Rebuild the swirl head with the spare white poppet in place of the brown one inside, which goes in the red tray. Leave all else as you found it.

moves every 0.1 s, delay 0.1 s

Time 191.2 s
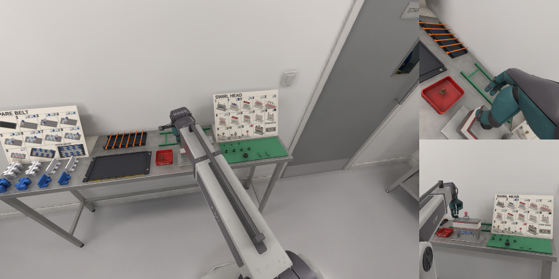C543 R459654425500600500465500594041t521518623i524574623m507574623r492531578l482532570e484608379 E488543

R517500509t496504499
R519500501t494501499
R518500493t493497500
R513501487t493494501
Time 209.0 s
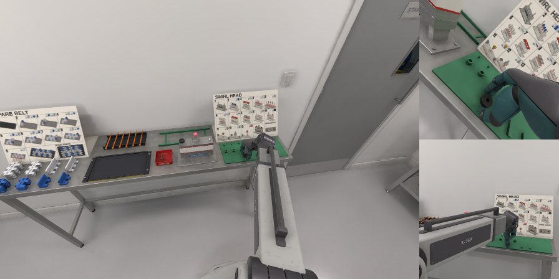C543 R554689423500600500465500594029t515525622i524568623m506570623r491531578l482532570e562636374 E488543

Rt500504500i500493500m500495500
Rt500504500i500493499m500495500
Rt500500499i500499500m500495500
Rt501506498i499497499m500498499
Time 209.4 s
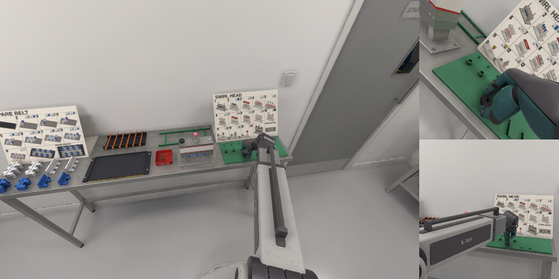C543 R554689423500600500465500594023t515526623i524563623m506566623r491531578l482532570e562636374 E488543

Rt502515495i499494498m500495497r500499496l501500498
Rt502521494i498490498m500493497l501499496
Rt502519494m500492497r500499496l502499496
Rt501517495m499491497r500499496l502499496
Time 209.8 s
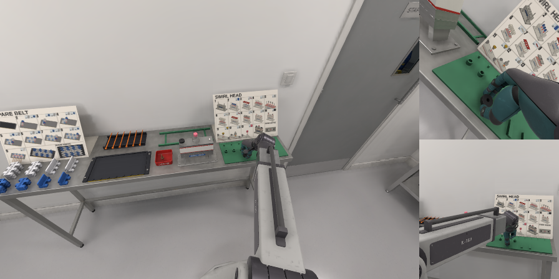C543 R554689423500600500465500594021t515529622i524563623m507566623r492530575l482531567e562636374 E488543

Rr500499496l502500496
Rt502518494r500499496l501499496
Rr500499496l501499496
R500499501t502519493m500491496r500499496l500500497
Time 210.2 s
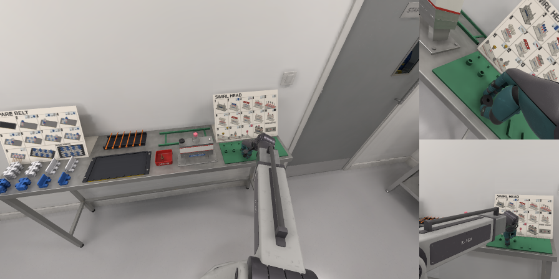C543 R554689423500600500465500594021t515528622i523562623m506565623r492529571l484530562e562636374 E488543

R500490501t502520493i499490498r500499496
R499480501r500499496l500501498
R494468501r500500496
R487458501t502521492l500501499
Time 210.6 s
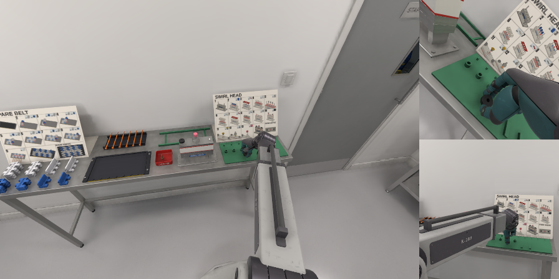C543 R554683423500600500466500594020t515528622i524562623m506565622r492528567l483531558e562630374 E488543

R476452501
R467449501
R460448501t502520493m500490496r500501497
R456450501
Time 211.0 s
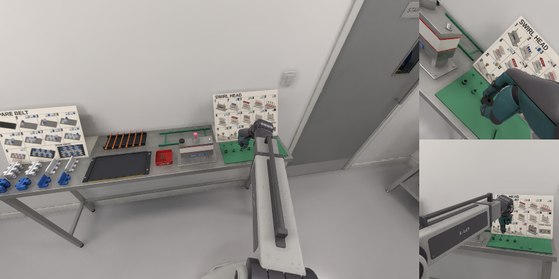C543 R541660423501600500466500594019t515529622i524561623m506565623r492529565l483531557e551613373 E488543

R452459502
R449469502500499501500
R446481502
R445490501
